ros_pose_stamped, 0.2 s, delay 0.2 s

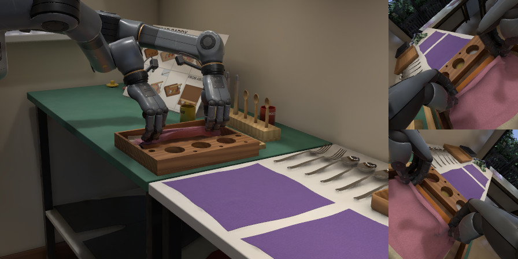R 531 52 857, -8 13 -99, 70 -70 -15, 0, tips 15 42 123, 24 53 126, 6 52 125, -13 48 121. L 675 149 861, -11 15 -98, -39 90 18, 0, tips 17 -47 122, 25 -62 124, 6 -59 127, -13 -54 121. Base. Camera 704 -1253 1264, -5 96 -29, 100 5 2
right_pose: {position: {x: 0.5308, y: 0.0521, z: 0.8572}, orientation: {x: -0.921, y: -0.382, z: 0.011, w: 0.074}}
right_gripper: {position: 0.0000}
right_thumb: {thumb_x: 0.0153, thumb_y: 0.0418, thumb_z: 0.1231}
right_index: {index_x: 0.0240, index_y: 0.0532, index_z: 0.1256}
right_middle: {middle_x: 0.0056, middle_y: 0.0520, middle_z: 0.1254}
right_ring: {ring_x: -0.0126, ring_y: 0.0477, ring_z: 0.1213}
left_pose: {position: {x: 0.6745, y: 0.1489, z: 0.8606}, orientation: {x: 0.202, y: -0.975, z: -0.083, w: 0.041}}
left_gripper: {position: 0.0000}
left_thumb: {thumb_x: 0.0168, thumb_y: -0.0466, thumb_z: 0.1223}
left_index: {index_x: 0.0249, index_y: -0.0624, index_z: 0.1238}
left_middle: {middle_x: 0.0056, middle_y: -0.0587, middle_z: 0.1267}
left_ring: {ring_x: -0.0132, ring_y: -0.0538, ring_z: 0.1212}
base: {forward: 0.0000, left: 0.0000, turn_left: 0.000}

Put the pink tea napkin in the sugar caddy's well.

right_pose: {position: {x: 0.5339, y: 0.0467, z: 0.8495}, orientation: {x: -0.921, y: -0.381, z: 0.011, w: 0.075}}
right_thumb: {thumb_x: 0.0224, thumb_y: 0.0786, thumb_z: 0.1020}
right_index: {index_x: 0.0221, index_y: 0.0275, index_z: 0.1127}
right_middle: {middle_x: 0.0056, middle_y: 0.0396, middle_z: 0.1185}
right_ring: {ring_x: -0.0126, ring_y: 0.0481, ring_z: 0.1213}
left_pose: {position: {x: 0.6786, y: 0.1435, z: 0.8523}, orientation: {x: 0.202, y: -0.975, z: -0.083, w: 0.041}}
left_thumb: {thumb_x: 0.0227, thumb_y: -0.0800, thumb_z: 0.1015}
left_index: {index_x: 0.0240, index_y: -0.0448, index_z: 0.1171}
left_middle: {middle_x: 0.0056, middle_y: -0.0413, middle_z: 0.1185}
left_ring: {ring_x: -0.0132, ring_y: -0.0537, ring_z: 0.1212}
